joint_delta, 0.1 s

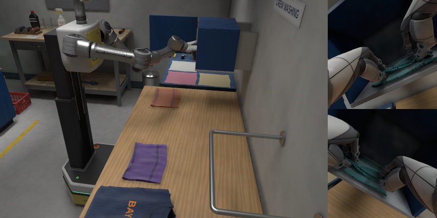R joints 81 7 -76 65 16 -63 91, 805 199 1143, 45 15 -88, 89 5 46, 0, tips 18 49 132, 26 66 138, 7 62 126, -11 47 122. L joints 30 20 -3 99 5 -44 24, 808 315 1149, 73 -9 -68, -68 -6 -73, 0, tips 17 -40 136, 27 -55 136, 9 -57 136, -11 -52 131. Torso joints 825. Base. Camera 802 -1524 1749, -13 85 -51, 99 15 1

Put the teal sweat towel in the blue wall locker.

R502491499471509518491500t503514494i498490497m499490494 L510499500477501513498500t505461481i493522490m497512494r500500500 B500500500
